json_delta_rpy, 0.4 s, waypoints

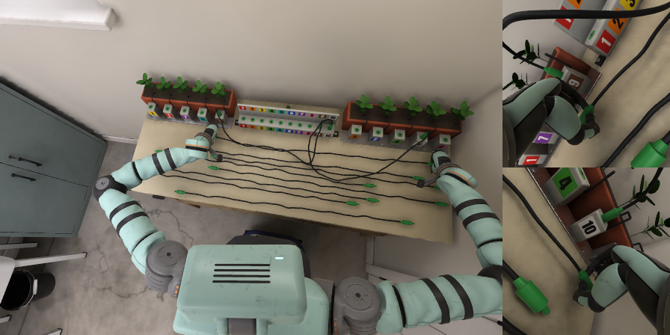R 551 -541 11, 9 -24 -97, 100 2 8, 3, tips 15 28 90, 15 49 91, 6 37 53. L 546 278 17, 11 18 -98, -99 12 -9, 2, tips 15 -27 90, 15 -48 92, 6 -37 54. Base. Camera 195 -36 940, 25 15 -96, 18 -98 -10

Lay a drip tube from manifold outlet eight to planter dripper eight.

{"right": {"position": {"x": 8.6, "y": 9.8, "z": 25.4}, "rotation": {"roll": 14.4, "pitch": -8.0, "yaw": 0.0}, "grip": 0.00, "thumb": {"thumb_x": 0.6, "thumb_y": 4.8, "thumb_z": -1.3}, "index": {"index_x": 0.9, "index_y": -5.1, "index_z": -1.9}, "middle": {"middle_x": 0.0, "middle_y": 0.1, "middle_z": -0.2}}, "left": {"position": {"x": 2.7, "y": -10.4, "z": 45.8}, "rotation": {"roll": -21.0, "pitch": -7.0, "yaw": -10.9}, "grip": 0.00, "thumb": {"thumb_x": 1.6, "thumb_y": -12.7, "thumb_z": -6.2}, "index": {"index_x": 3.0, "index_y": 12.4, "index_z": -7.5}, "middle": {"middle_x": 0.0, "middle_y": -1.0, "middle_z": -0.9}}}
